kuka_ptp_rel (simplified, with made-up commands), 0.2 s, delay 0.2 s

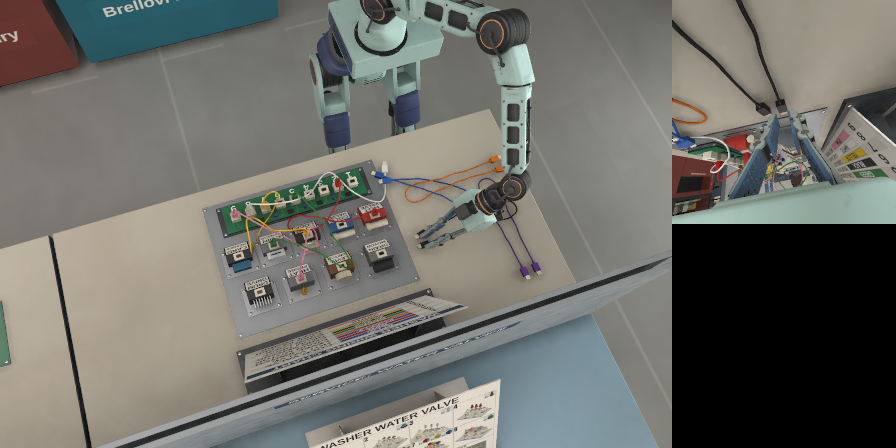R joints -29 60 -28 81 -19 53 114, 601 -65 45, 0 -64 -77, 100 1 -1, 19. Torso joints 390. Base. Camera 1022 -540 1550, -33 15 -93, 34 94 3

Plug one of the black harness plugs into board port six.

PTP_REL {A1 0.09, A2 0.59, A3 0.05, A4 -0.19, A5 0.08, A6 -0.33, A7 0.19}
